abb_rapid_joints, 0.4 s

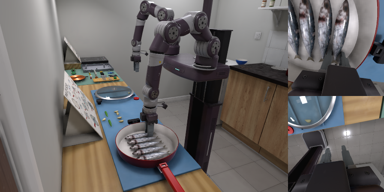R joints 60 21 39 105 0 16 -60, 219 -462 170, 0 1 -100, -1 -100 -1, 35. L joints 10 44 49 79 -1 8 -11, 398 246 35, 0 0 -100, -4 -100 0, 26. Torso joints 875. Base. Camera 730 982 577, -35 -85 -39, -93 37 2
T_ROB_R: MoveAbsJ [60.0,20.6,39.3,104.7,0.1,15.7,-59.7], vmax, fine, tool0;
T_ROB_R: g_MoveTo 34.7;
T_ROB_L: MoveAbsJ [9.7,43.6,48.6,79.5,-0.6,8.0,-11.1], vmax, fine, tool0;
T_ROB_L: g_MoveTo 26.5;
Set_torso [874.5];
Set_base [0.0,0.0,0.0];

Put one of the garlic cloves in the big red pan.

T_ROB_R: MoveAbsJ [59.9,20.7,39.2,104.6,0.0,15.8,-59.5], vmax, fine, tool0;
T_ROB_L: MoveAbsJ [1.9,36.7,45.5,83.2,-0.9,14.7,-20.6], vmax, fine, tool0;
T_ROB_L: g_MoveTo 38.5;
